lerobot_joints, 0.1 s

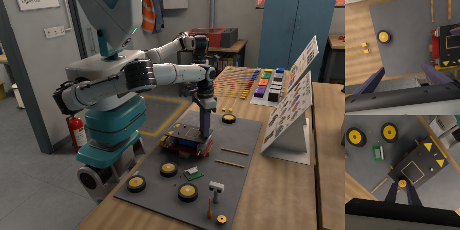R joints 111 -1 -110 78 -65 76 34, 446 57 115, 0 0 -100, -63 78 0, 27. L joints 118 71 -100 126 107 -98 -125, 339 294 176, 0 0 -100, -1 -100 0, 128. Torso joints 369. Base. Camera 732 -789 658, -41 79 -46, 90 43 -5
{"right_j1.pos": 110.8, "right_j2.pos": -0.9, "right_j3.pos": -109.7, "right_j4.pos": 78.4, "right_j5.pos": -64.7, "right_j6.pos": 76.1, "right_j7.pos": 33.6, "right_grip.pos": 21, "left_j1.pos": 118.5, "left_j2.pos": 71.0, "left_j3.pos": -100.3, "left_j4.pos": 126.3, "left_j5.pos": 107.4, "left_j6.pos": -98.1, "left_j7.pos": -124.9, "left_grip.pos": 100, "t1.pos": 369.2, "forward.pos": 0.0, "left.pos": 0.0, "turn_left.pos": 0.0}

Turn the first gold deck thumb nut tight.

{"right_j1.pos": 111.2, "right_j2.pos": -1.1, "right_j3.pos": -110.2, "right_j4.pos": 78.4, "right_j5.pos": -64.1, "right_j6.pos": 75.7, "right_j7.pos": 38.4, "right_grip.pos": 12, "left_j1.pos": 118.5, "left_j2.pos": 71.0, "left_j3.pos": -100.3, "left_j4.pos": 126.3, "left_j5.pos": 107.4, "left_j6.pos": -98.1, "left_j7.pos": -124.9, "left_grip.pos": 100, "t1.pos": 369.2, "forward.pos": 0.0, "left.pos": 0.0, "turn_left.pos": 0.0}
